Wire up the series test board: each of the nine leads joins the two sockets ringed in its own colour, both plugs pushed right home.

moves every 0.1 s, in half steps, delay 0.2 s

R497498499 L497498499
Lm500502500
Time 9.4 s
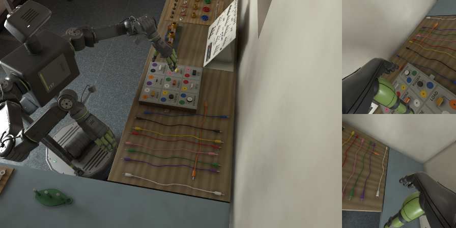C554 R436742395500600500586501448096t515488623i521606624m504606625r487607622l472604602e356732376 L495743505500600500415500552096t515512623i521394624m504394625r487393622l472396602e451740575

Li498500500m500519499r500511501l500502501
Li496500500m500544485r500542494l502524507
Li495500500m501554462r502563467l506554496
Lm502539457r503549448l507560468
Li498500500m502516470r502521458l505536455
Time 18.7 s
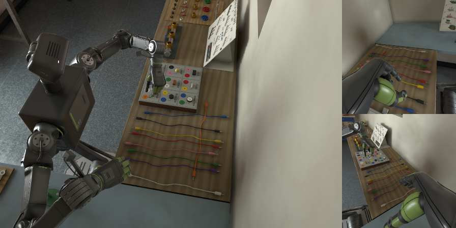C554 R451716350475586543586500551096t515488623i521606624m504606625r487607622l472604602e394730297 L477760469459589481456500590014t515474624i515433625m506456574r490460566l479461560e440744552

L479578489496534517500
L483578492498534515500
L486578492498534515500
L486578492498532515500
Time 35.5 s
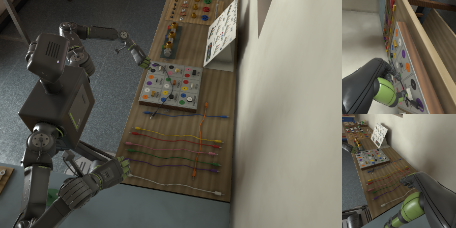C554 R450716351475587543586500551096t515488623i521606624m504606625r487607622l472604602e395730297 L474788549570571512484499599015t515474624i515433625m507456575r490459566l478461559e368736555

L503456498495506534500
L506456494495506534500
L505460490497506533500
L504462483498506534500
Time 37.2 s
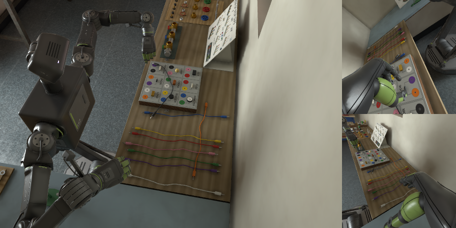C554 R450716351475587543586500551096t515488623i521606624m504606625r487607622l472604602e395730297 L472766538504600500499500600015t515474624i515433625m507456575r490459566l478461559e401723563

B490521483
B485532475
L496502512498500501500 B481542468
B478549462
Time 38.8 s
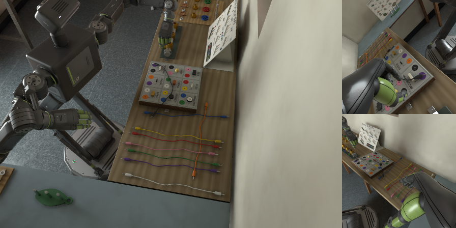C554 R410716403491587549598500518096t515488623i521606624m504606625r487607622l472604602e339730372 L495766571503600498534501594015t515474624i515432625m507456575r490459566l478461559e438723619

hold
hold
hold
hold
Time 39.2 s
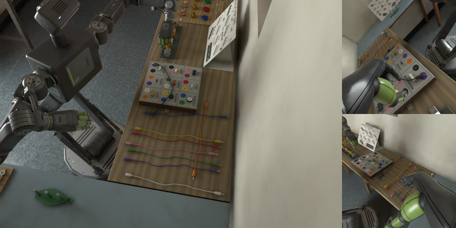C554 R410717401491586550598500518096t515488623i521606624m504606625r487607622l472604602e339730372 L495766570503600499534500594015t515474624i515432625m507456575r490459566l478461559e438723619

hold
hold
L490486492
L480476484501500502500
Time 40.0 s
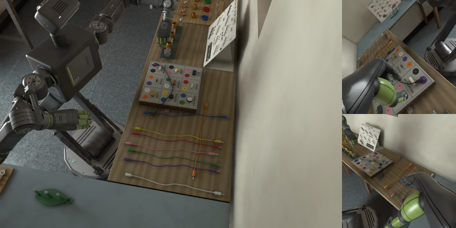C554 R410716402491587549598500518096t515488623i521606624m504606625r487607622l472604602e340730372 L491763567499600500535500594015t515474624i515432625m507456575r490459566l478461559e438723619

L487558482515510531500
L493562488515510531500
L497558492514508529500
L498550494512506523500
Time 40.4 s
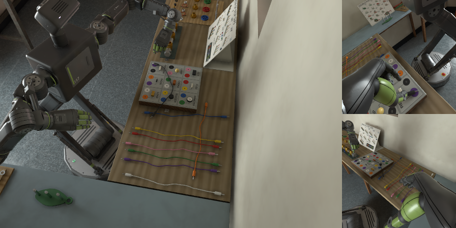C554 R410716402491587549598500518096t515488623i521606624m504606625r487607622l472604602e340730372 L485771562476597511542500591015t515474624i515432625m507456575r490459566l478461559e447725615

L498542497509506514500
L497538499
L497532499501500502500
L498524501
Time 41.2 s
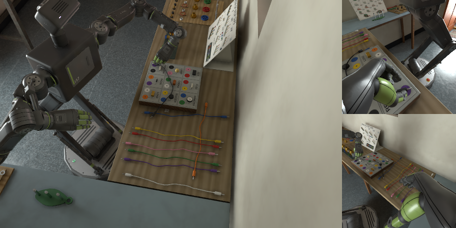C554 R411716402491587549598500518096t515488623i521606624m504606625r487607622l472604602e340730372 L484788561459589522547500588015t515474624i515432625m507456575r490459566l478461559e458730608

hold
L500510500499500498500
L502522499498500497500
L503526501
L503524501499498498500
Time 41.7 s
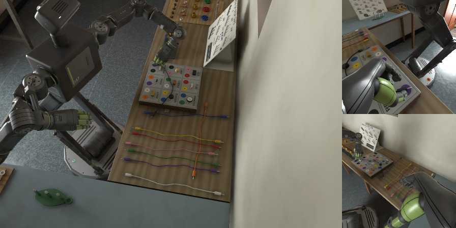C554 R410716402491587549598500518096t515488623i521606624m504606625r487607622l472604602e340730372 L484790561460589521547500588015t515474624i515432625m507456575r490459566l478461559e458730608

L500520500
L499514498
L500506500
hold
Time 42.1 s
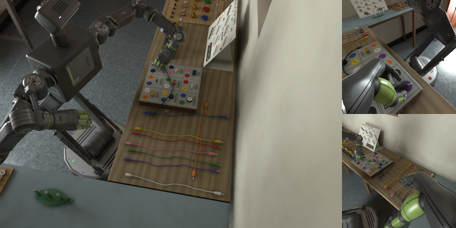C554 R411716402491587549598500518096t515488623i521606624m504606625r487607622l472604602e340730372 L485795561461590520546500589015t515474624i515432625m507456575r490459566l478461559e459731608

hold
L497498499
Lt500496500i500503500
hold
Lt500496500i500503500
Lt500497500i500504500
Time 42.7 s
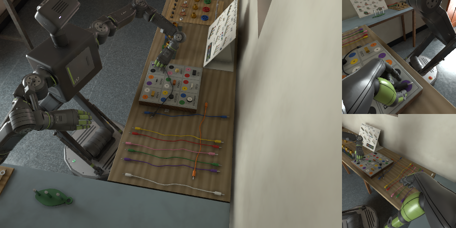C554 R410716402491587549598500518096t515488623i521606624m504606625r487607622l472604602e340730372 L485796561461590520546500589012t515472624i515434625m507456575r490459566l478461559e459732608

Lt500497500
Lt499497500i500504500
Lt500497500i501504500
Lt500496500i501504500
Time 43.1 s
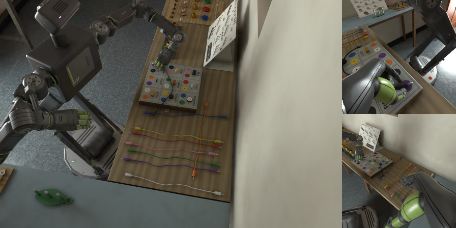C554 R411716402491587549598500518096t515488623i521606624m504606625r487607622l472604602e340730372 L485796561461590520546500589006t515468624i515438625m507456575r490459566l478461559e459732608

Lt500501500
Lt500497499i500503499m500501499
Lt501492497i501508497m500500497r500500498l501500498
Lt501488496i501510496m500500497r500500497
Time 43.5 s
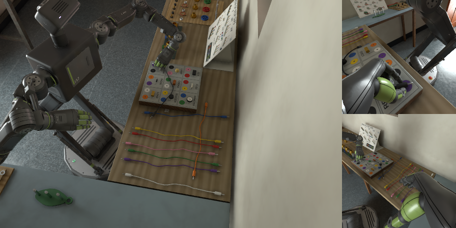C554 R411716402491587549598500518096t515488623i521606624m504606625r487607622l472604602e340730372 L485796561461590520546500589004t515467624i516441626m507456575r490459566l478461559e459732608

Lt501489497m500500497r500500497l501499497
Lm500500497r500500497
Lm500500497r500500497l501500498
Lm500500497r500500497l500500498
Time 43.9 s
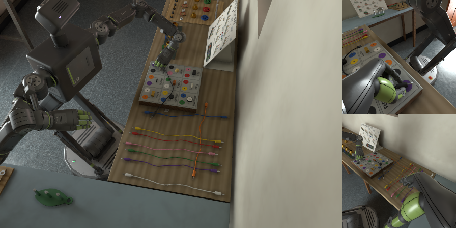C554 R411716402491587549598500518096t515488623i521606624m504606625r487607622l472604602e340730372 L485796561461590520546500589002t515466624i516442625m507456571r490459563l479460556e459732608

Lm500500497l500500498
Lm500500497r500499497l500500498
hold
L500496500m500500497r500499498l500499498
L500492500
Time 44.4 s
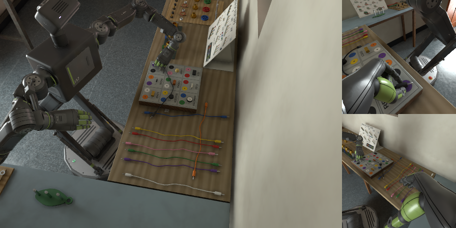C554 R411716402491587549598500518096t515488623i521606624m504606625r487607622l472604602e340730372 L485796561461590520546500589002t515466624i516442625m507456566r490459558l479460553e459732608

L498486501m500499498r500499498
L498482501
L497478499
L499476498
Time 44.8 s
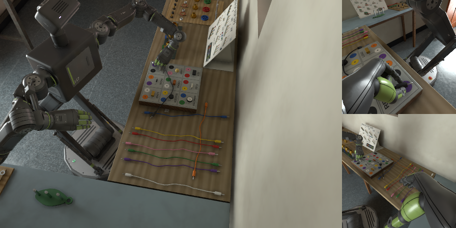C554 R411716402491587549598500518096t515488623i521606624m504606625r487607622l472604602e340730372 L485794561461590520546500589002t515465624i516442625m507455564r490458556l478459552e459731608

L500484500
L498492501m500500499r499499500l500499499
hold
hold
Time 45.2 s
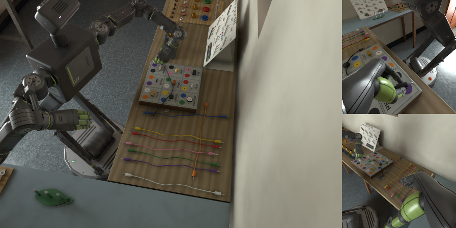C554 R410716402491587549598500518096t515488623i521606624m504606625r487607622l472604602e340730372 L485791561461590520546500589002t515465624i516442625m507455563r490458556l478459551e458730608

L497486499496500493500
L496472498491500486500t502489497i502510497
L494468499487500480500
L492472498485500472500
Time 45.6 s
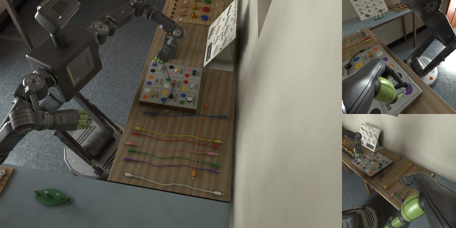C554 R411716402491587549598500518096t515488623i521606624m504606625r487607622l472604602e340730372 L485789561464592518546500589002t515465624i516442625m507455563r489457556l478458551e457730609

L488476496481500467500
L486480492481500467500
L485482491482502468500e443484526
L486482490482502468500
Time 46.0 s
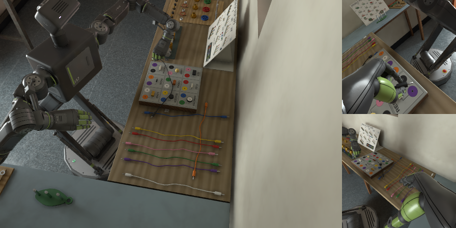C554 R410716402491587549598500518096t515488623i521606624m504606625r487607622l472604602e340730372 L484783559488599505546501589002t515465624i516441625m507455562r489457556l478458551e444723616

L485482488481500467500
L485484488480500468500
L485486488480500468500
L485490488482500468500
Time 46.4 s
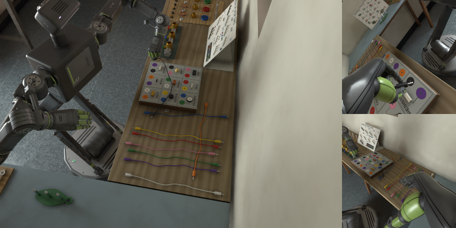C554 R410716402491587549598500518096t515488623i521606624m504606625r487607622l472604602e340730372 L482780556511599494547501588002t515465624i516441625m507455562r489457556l478458551e434720620

L484498486482502468500
L484506486480502468500
L486516490480500468500
L490520495481500470500
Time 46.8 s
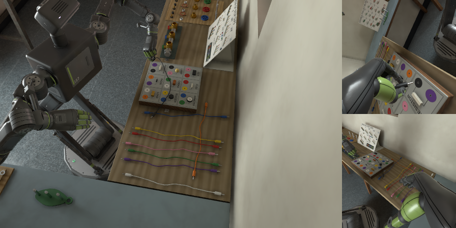C554 R410716402491587549598500518096t515488623i521606624m504606625r487607622l472604602e340730372 L479779553534592480548501588002t515465624i516441625m507455562r489457556l478458551e420719623

L493524497481502470500
L493526497482502468500
L494526499482502468500
L496524500481502470500
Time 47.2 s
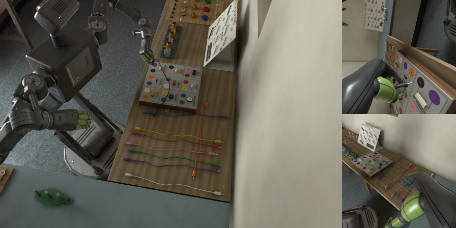C554 R410716402491587549598500518096t515488623i521606624m504606625r487607622l472604602e340730372 L478783551555577468548502587002t516465624i516441625m507455562r489457556l478458551e407723624

L497520502484500475500
L497516499488500481500
L499508498495502489500
hold
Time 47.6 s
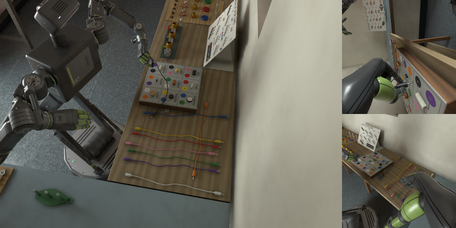C554 R410716402491587549598500518096t515488623i521606624m504606625r487607622l472604602e340730372 L478787550570559459549503587002t516465624i516441625m507455562r489457556l478458551e396734622

L500500500500500500500
hold
hold
L503506501495500496500
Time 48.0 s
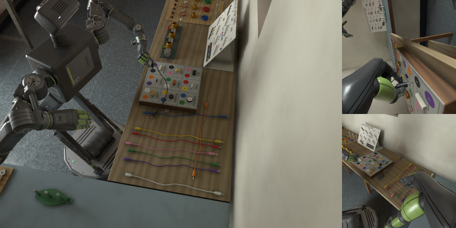C554 R410716402491587549598500518096t515488623i521606624m504606625r487607622l472604602e340730372 L477788550572556458549502587002t516465624i516441625m507455562r489457556l478458551e394737621

L504512502491500494500
L504512502494500494500
L502508499496500498500
L502504499
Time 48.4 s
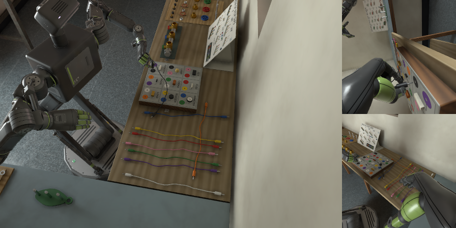C554 R410716402491587549598500518096t515488623i521606624m504606625r487607622l472604602e340730372 L478790551573552456549504587002t516465624i516441625m507455562r489457556l478458551e392741620

L500500500500500500500
L500500500
hold
hold
hold
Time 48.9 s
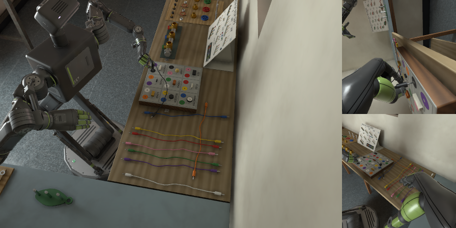C554 R410716402491587549598500518096t515488623i521606624m504606625r487607622l472604602e340730372 L478790550574551455550505587002t516465624i516441625m507455562r489457556l478458551e391743620

L503500501
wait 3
L502500499503500501500
L502500496507500503500
L501502494506500506500
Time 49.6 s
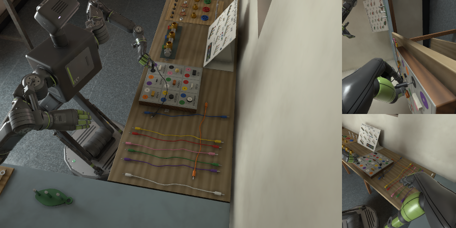C554 R410716402491587549598500518096t515488623i521606624m504606625r487607622l472604602e340730372 L478791551574551455550504587002t516465624i516441625m507455562r489457556l478458551e392743620

hold
L502502499
L502502499
L502502499
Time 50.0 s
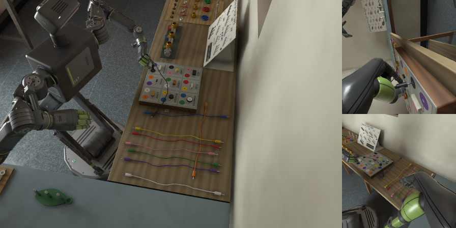C554 R410716402491587549598500518096t515488623i521606624m504606625r487607622l472604602e340730372 L478791550572554457549503587002t516465624i516441625m507455562r489457556l478458551e394740621

L503502501
L501502502
L499502503
L498502501
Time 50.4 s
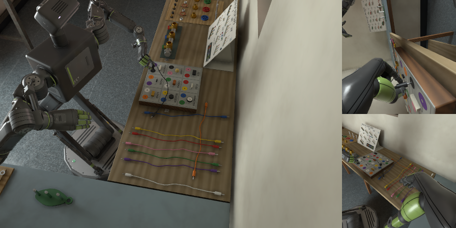C554 R410716402491587549598500518096t515488623i521606624m504606625r487607622l472604602e340730372 L478792550572554457549503587002t516465624i516441625m507455562r489457556l478458551e394741621

L499502498
L501502497
hold
L503500501
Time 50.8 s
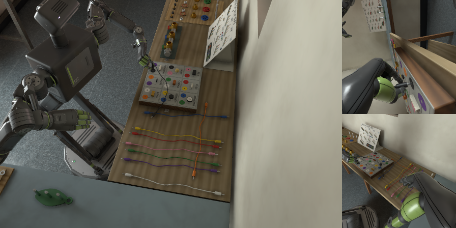C554 R410716402491587549598500518096t515488623i521606624m504606625r487607622l472604602e340730372 L478792550572554457549503587002t515465624i516441625m507455562r489457556l478458551e394741621

hold
Lt503489496
hold
hold
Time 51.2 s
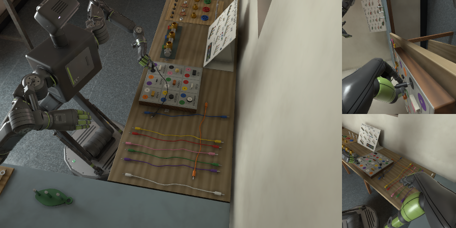C554 R410716402491587549598500518096t515488623i521606624m504606625r487607622l472604602e340730372 L478792550572554457549503587002t515465624i516441625m507455562r489457556l478458551e394741621

L502502499505500497500i501511496
L503504498508500495500i501512496
hold
L503504501
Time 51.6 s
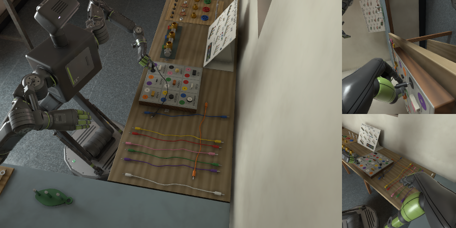C554 R410716402491587549598500518096t515488623i521606624m504606625r487607622l472604602e340730372 L478793550573554459549499587002t515465624i516441625m507455562r489457556l478458551e394740621

L504506502
L504506502
hold
hold
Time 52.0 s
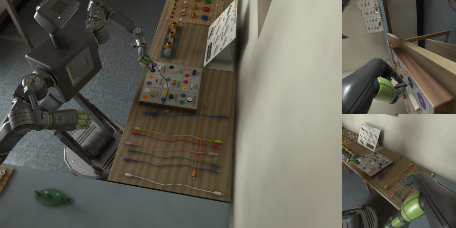C554 R410716402491587549598500518096t515488623i521606624m504606625r487607622l472604602e340730372 L478793550574554459549499587001t515464624i516441625m507455562r489457556l478458551e394740621

Lt504485495i503516494
L503506501t504484494i503517493
Li503518493
L504508502t504484494
hold
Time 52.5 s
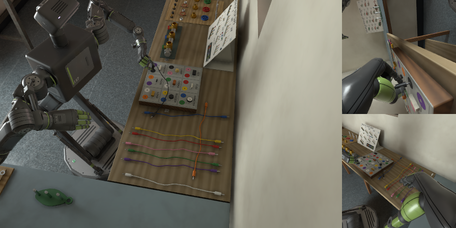C554 R410716402491587549598500518096t515488623i521606624m504606625r487607622l472604602e340730372 L478793550574554459550499587001t515464623i516442625m507455562r489457556l478458551e394740621

hold
hold
hold
L504496500510500515500t501488496i502513495
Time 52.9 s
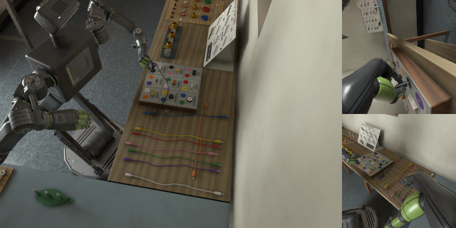C554 R410716402491587549598500518096t515488623i521606624m504606625r487607622l472604602e340730372 L478794550574554459549499587001t516464623i516442625m507455562r489457556l478458551e394741621

L505488497516500530500t501496499i501505499
L508486495519500533500t500501500i500499500
L507484493519500533500t499502500i500497500
L506482494519498533500
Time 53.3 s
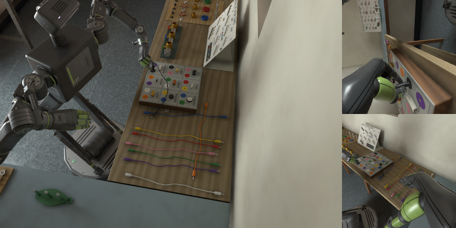C554 R410716402491587549598500518096t515488623i521606624m504606625r487607622l472604602e340730372 L478793550565567464550499587002t517465624i516441626m507455562r489457556l478458551e401734623

L506482494519498533500
L506482494519500533500
L506484494519500533500
L507486496519500533500
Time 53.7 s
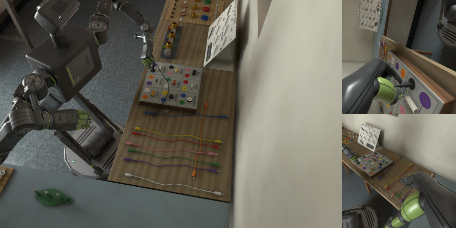C554 R410716402491587549598500518096t515488623i521606624m504606625r487607622l472604602e340730372 L479790550542587476550500587005t516467624i516438625m507455562r489457556l478458551e419722623

L507488496516500530500m500500502r500501502l500501501
L505494497512498519500t499501500m500501505r500503503l500501503
L502498499t499502500i499499500m500503506r501503504l501502506
Lt499502501m499500505r500501506l501500504
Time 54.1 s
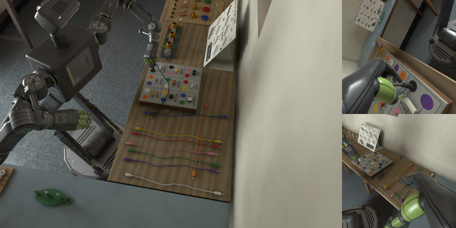C554 R410716402491587549598500518096t515488623i521606624m504606625r487607622l472604602e340730372 L479788549524596486550500587005t516467624i516438625m507455564r490458557l478459551e428721622

Lm499500504l500500502
Lm500499504r500500502l500500502
Lm500500502r500500502
Lm500500502r500500502
